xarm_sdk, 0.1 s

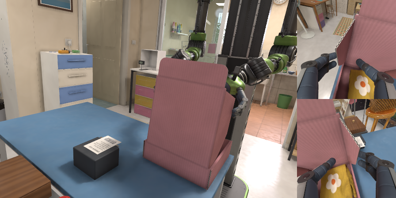R 603 -116 1005, 81 -10 -58, -15 -99 -4, 53, tips 0 -35 145, 12 35 147, -12 35 146. L 605 116 1004, 81 10 -57, 15 -99 4, 46, tips 0 32 145, 12 -31 147, -12 -31 146. Base. Camera 1237 244 1188, -79 -54 -28, -58 81 8
right.set_servo_cartesian([603.1, -115.6, 1004.6, -175.9, -54.5, -12.3])
right.set_gripper_position(359)
right.move_thumb(0.0, -35.3, 145.3)
right.move_index(11.5, 35.0, 147.1)
right.move_middle(-11.5, 35.1, 146.2)
left.set_servo_cartesian([605.1, 116.3, 1004.5, 175.8, -54.8, 12.3])
left.set_gripper_position(311)
left.move_thumb(0.0, 32.2, 145.3)
left.move_index(11.5, -30.5, 147.0)
left.move_middle(-11.5, -31.4, 146.4)
base.move(0.0, 0.0, 0.0)

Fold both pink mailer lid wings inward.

right.set_servo_cartesian([595.0, -118.2, 1009.9, -175.9, -54.6, -12.4])
right.move_thumb(0.0, -35.5, 145.6)
right.move_index(11.5, 34.2, 147.3)
right.move_middle(-11.5, 35.6, 146.3)
left.set_servo_cartesian([597.2, 118.8, 1009.7, 176.5, -54.8, 11.8])
left.set_gripper_position(307)
left.move_thumb(0.0, 32.5, 145.2)
left.move_index(11.5, -29.4, 146.8)
left.move_middle(-11.5, -31.6, 146.3)
base.move(0.0, -0.2, 0.0)
